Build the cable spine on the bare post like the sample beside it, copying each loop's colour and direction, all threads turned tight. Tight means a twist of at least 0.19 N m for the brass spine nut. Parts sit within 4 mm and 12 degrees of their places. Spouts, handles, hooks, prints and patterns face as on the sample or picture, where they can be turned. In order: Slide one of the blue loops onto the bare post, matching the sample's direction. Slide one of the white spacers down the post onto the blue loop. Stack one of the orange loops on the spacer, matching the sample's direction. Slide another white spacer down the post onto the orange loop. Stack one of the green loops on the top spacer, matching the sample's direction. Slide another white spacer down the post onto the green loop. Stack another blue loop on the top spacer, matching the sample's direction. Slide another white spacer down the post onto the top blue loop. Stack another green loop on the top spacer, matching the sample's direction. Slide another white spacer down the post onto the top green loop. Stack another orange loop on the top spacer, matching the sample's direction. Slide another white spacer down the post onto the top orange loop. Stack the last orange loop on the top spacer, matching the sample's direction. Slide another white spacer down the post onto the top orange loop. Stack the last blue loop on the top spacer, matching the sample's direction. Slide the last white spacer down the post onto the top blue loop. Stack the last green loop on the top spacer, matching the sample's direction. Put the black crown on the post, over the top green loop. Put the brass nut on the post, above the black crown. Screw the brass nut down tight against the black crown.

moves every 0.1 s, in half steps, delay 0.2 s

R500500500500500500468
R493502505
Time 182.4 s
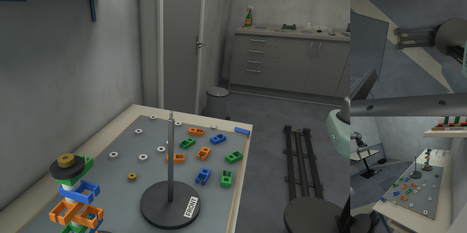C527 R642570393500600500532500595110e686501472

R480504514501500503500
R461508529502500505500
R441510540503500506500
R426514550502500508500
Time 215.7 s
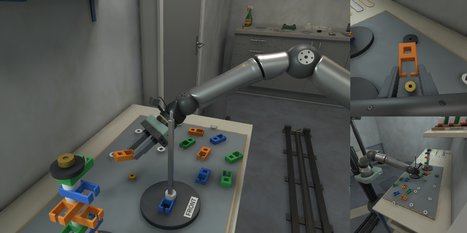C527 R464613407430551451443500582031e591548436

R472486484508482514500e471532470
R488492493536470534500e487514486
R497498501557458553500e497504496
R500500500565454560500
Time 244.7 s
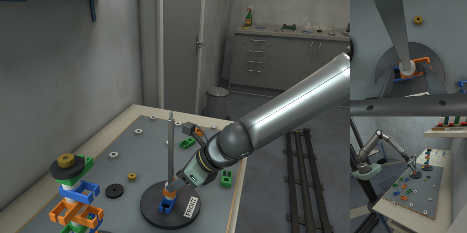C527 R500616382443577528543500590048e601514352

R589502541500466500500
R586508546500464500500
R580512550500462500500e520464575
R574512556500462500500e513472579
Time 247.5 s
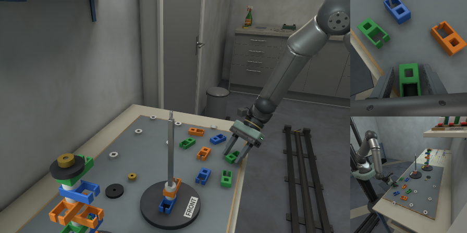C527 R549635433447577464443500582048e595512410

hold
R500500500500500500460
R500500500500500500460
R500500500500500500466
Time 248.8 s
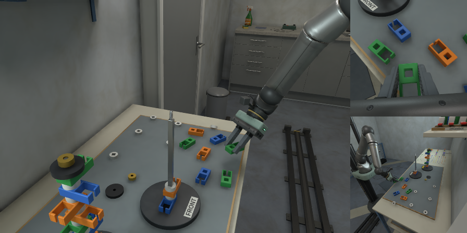C527 R546620428441574468452499588032e603503405

R466410446495534513500
R463412447498534512500
R461412446499532511500
R459414447500532509500
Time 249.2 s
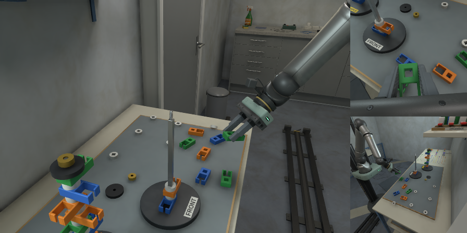C527 R539600417428567482476500597031e622490395

R455420449499532506500
R454428451500528504500
R457436455501524503500
R455444458500522500500
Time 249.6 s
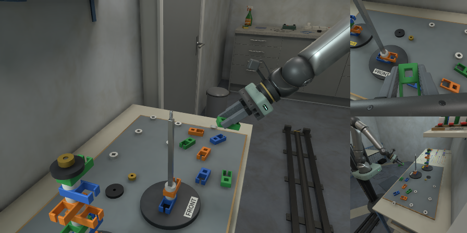C527 R530582405422562500500500600031e638483389

R452448459498522499500
R447450459499520497500
R438448456499520493500
R427452454497522489500
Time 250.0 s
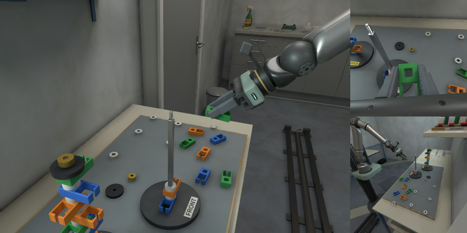C527 R520570396423563513516500599031e641483380

R417462456495518484500
R417474460493512480500
R435488473494508483500
R458496481495504488500
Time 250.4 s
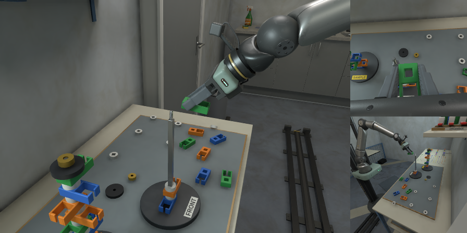C527 R504560386433571522530500595031e631488368

R478496490497500494500
hold
hold
hold
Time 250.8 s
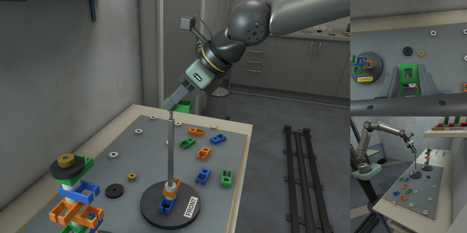C527 R495559382440577521533500595031e619494366

R499510502500502500500
R501522503
R502528501
R500528500
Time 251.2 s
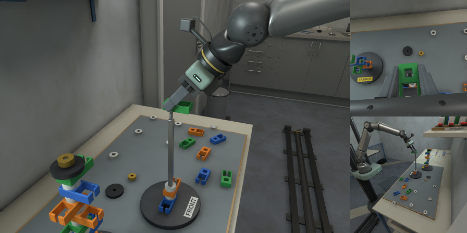C527 R496560382440577521533500594031e619494366

R500524500
R499520502
R500514500
R500510500
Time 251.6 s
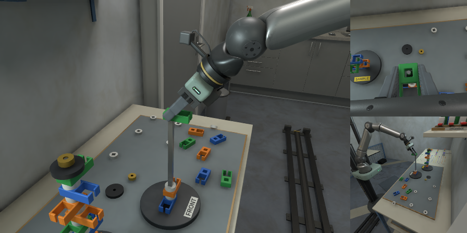C527 R496566383440577521533500594031e618495365

hold
hold
hold
R500514500
R500532500
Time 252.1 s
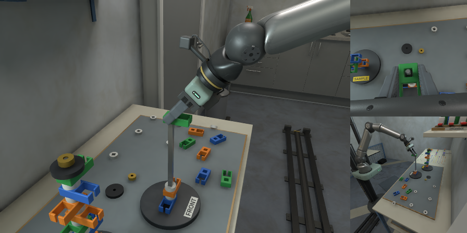C527 R496568383440577521533500594031e617496365

R500556500
R500572500
R500582500
R501588498
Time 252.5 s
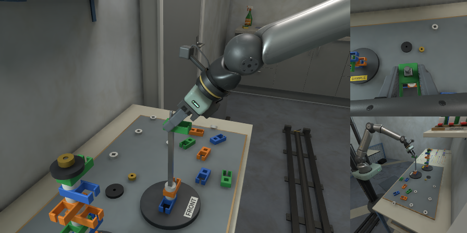C527 R496575383440577521533500594031e615497364

R501588498
R500588500
R500588500
R500584500
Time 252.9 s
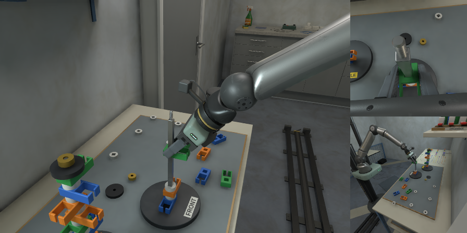C527 R496594383440577521533500594031e609503361

R502572501
R500556500
R501534498
R501518498
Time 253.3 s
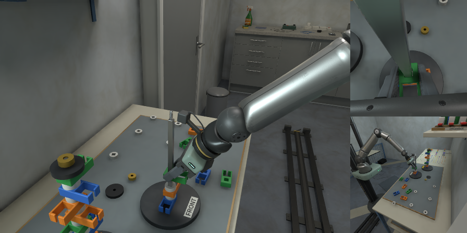C527 R496612383440577521533500594031e601511358

R500506500
hold
hold
R500500500500500500515
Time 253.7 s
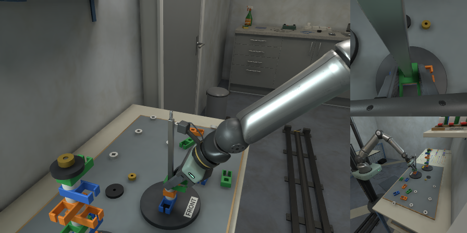C527 R496617383440577521533500594032e599514357

hold
hold
hold
R505494498
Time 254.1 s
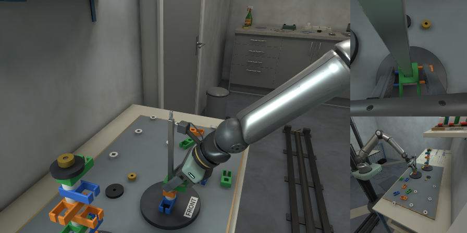C527 R496617382440577521533500594047e599514357

R514482496
R531464494
R551450499
R567440508502500501500
R576440515502498501500
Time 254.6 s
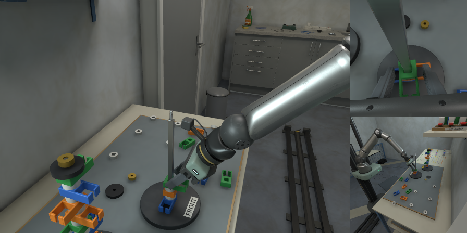C527 R499613382440577521533500594047e603510356

R572448522501498503500
R558456531501498503500
R529470539503498504500
R494488552504498505500
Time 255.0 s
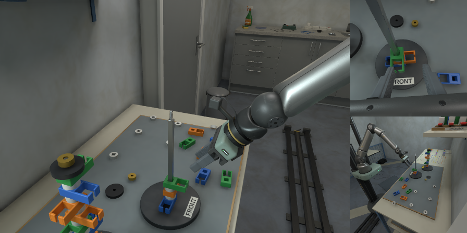C527 R515600385438576521532500595047e618497359

R460504562503496506500
R436516565502494505500
R424522565502496505500
R418526560501496507500
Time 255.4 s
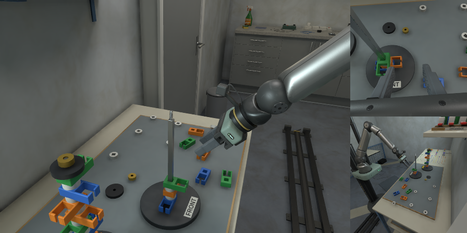C527 R514597396435573521530499595047e619494367

R418528555501496507500
R417530554502496505500
R415532549503496506500
R415532549503496506500
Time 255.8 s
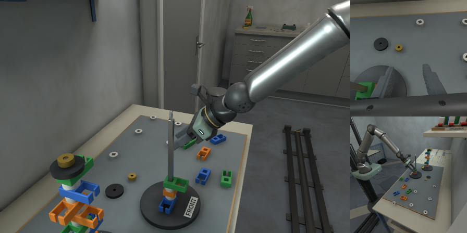C527 R497602409431570519527500596047e603502380

R415532549501496507500
R415532549501496507500
R413534548502496505500
R413536545502496505500
